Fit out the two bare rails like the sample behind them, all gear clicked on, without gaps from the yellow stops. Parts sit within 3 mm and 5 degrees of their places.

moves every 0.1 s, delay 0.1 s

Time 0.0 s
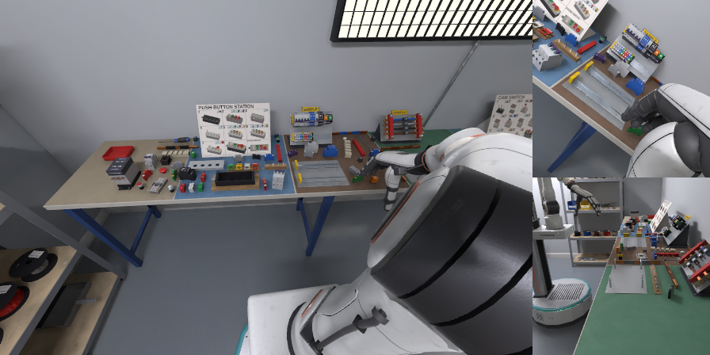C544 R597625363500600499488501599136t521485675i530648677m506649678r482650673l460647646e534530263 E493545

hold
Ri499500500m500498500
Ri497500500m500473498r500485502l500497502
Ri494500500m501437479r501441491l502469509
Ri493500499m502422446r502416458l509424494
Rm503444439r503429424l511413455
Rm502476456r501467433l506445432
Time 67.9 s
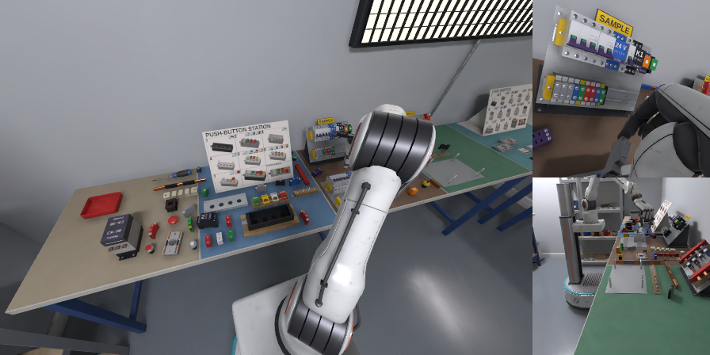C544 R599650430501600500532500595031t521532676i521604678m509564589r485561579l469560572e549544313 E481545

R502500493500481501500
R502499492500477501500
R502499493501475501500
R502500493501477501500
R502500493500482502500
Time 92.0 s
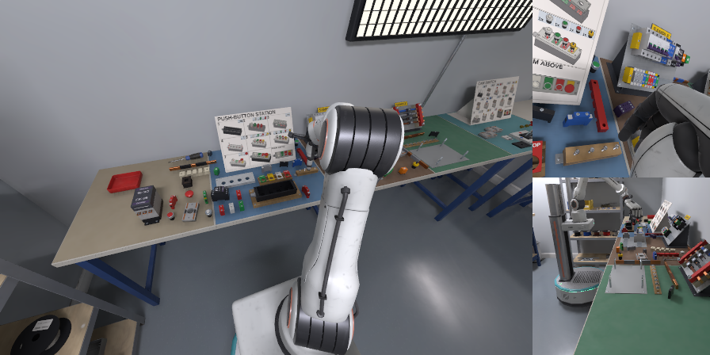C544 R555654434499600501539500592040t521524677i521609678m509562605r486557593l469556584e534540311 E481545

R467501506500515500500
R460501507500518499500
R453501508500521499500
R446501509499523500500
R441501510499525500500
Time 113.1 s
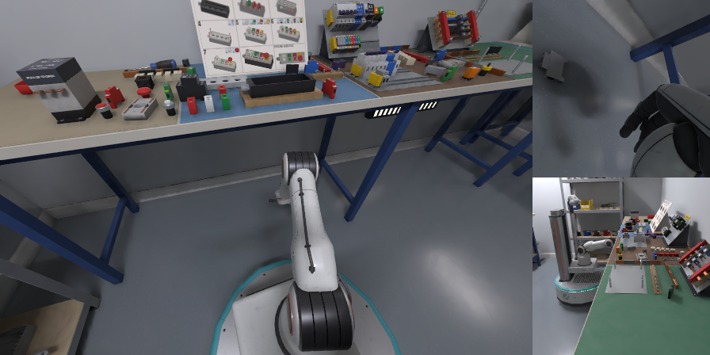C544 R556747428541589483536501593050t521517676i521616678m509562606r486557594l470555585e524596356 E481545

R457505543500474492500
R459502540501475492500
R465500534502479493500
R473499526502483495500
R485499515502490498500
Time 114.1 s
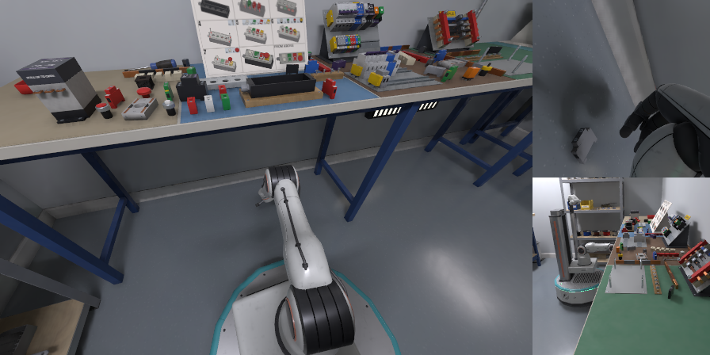C544 R531749455560580510483501598050t521517676i521616678m509562606r486557594l470555585e513610358 E481545

R500519511501500494500t500508500i500494500m500500497r500500498l500500498
R500523513502500492500t500500501i500499500m499500500r499500500l500500499
R500523513502500492500t500503500i500496500m500500499r500500499
R500524511502500494500t500498500i499500500m500500502r500500501l500500501
R500524507502499496500i500499500m500500501
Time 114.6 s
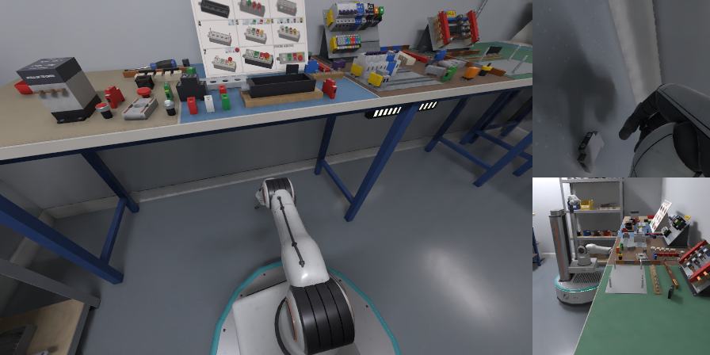C544 R532759461568573511483501599043t521522677i521612678m509562605r486557593l470555584e510628357 E481545

R500523504i500501500
R500520502
R500511501501500500500
R500503500
hold
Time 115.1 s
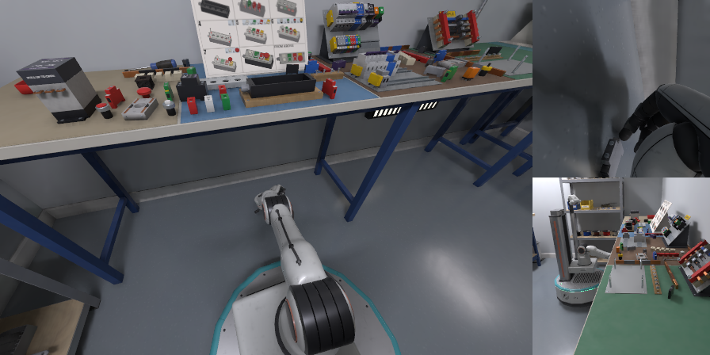C544 R532769463571570512483500599044t520521676i521610678m509562606r486557594l470555585e510645354 E481545

Rt503501500
Ri501502500
R501501499i501503500
R501500499t504502501
Ri501503501
Rt504501501i501502501
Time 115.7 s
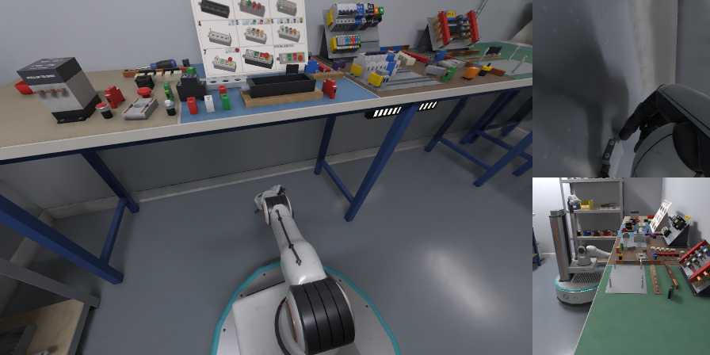C544 R532769463571570512483500599044t520521676i521611678m509562606r486557594l470555585e510644354 E481545

Rt504501500
hold
R501501499500500500500t503505500i500498500
R501502499t501506500i500495500
hold
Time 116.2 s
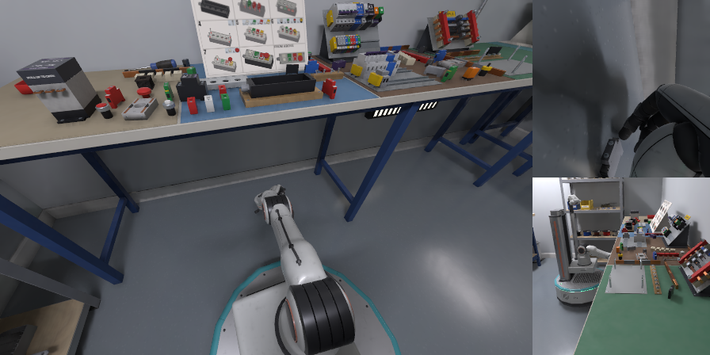C544 R532769463571570512483500598044t520521677i521612678m509562606r486557594l470555585e510644354 E481545

Rt501506500i500494500
Rt502506500i501494500
Ri501493500
Rt502506500i501493500
Rt502506499i501493499
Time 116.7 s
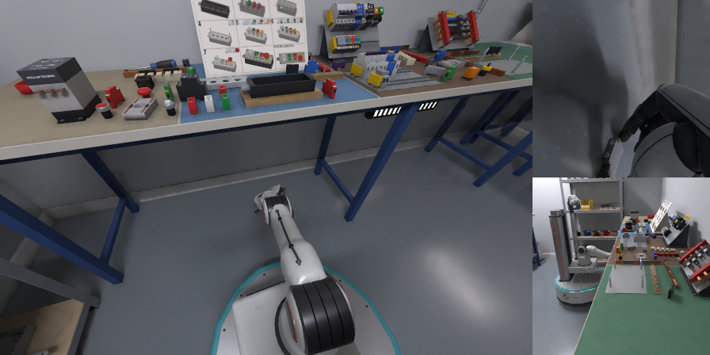C544 R532769463571570513483500598037t520526677i521607679m509561606r486557594l470555585e510645354 E481545

Rt502507499i501492499
Ri500493499
Rt501502500i500497500
Rt502506499i501493499m500500498r500500498l501500499
Rt503510498i502489498m500499495r500500496l501501496
Rt503511498i502488498r500500496
Rt502511498i501487498m500500495r500500496l501501496
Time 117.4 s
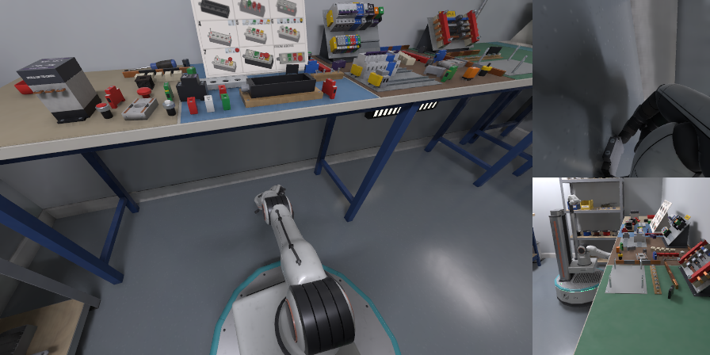C544 R532769463571570513483500598031t520531676i521604678m509561603r486557592l470556583e510645354 E481545

Rm500500495r500500496l501501497
Rr500500496l501501497
R501501499i502488498m500500496r500501496l500501497
Rm500500496r500501496l500500497
Rm500500496r500501496l500501497
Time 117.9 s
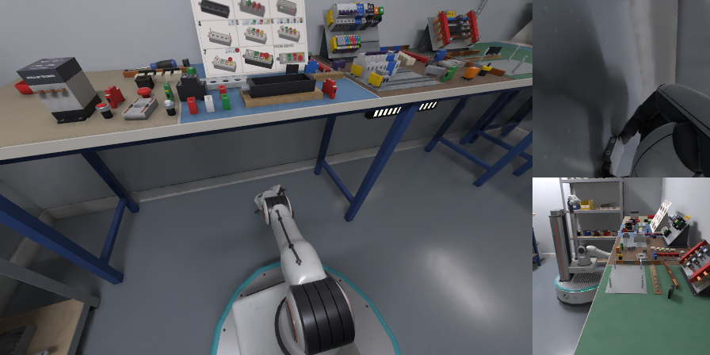C544 R532769463571570513483500598030t519531676i520603678m509561596r486557586l470557577e510645354 E481545

Rm500501496r499501496l500501497
hold
Rm500502498r499502498l500501498
R501500498
R501496498m500502498r500502499
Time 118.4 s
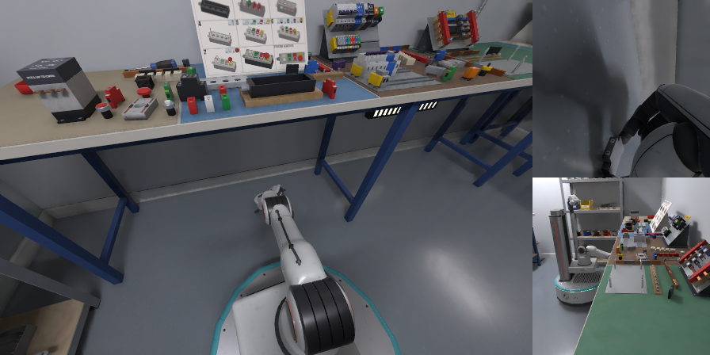C544 R532769463571570513483500598030t519531676i521603678m509562591r486559581l469559573e510645354 E481545

R501490497
R501485498
R501484498
R501485498
R501487498
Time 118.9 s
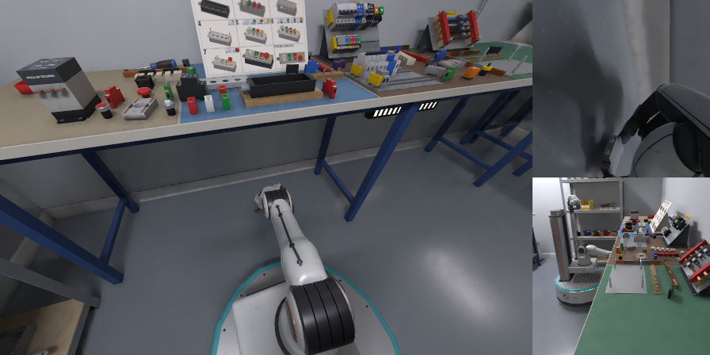C544 R532764462570570513482500598031t521531676i521603678m509564589r486560580l469559572e510637356 E481545

R501492498
hold
hold
R500498500
hold
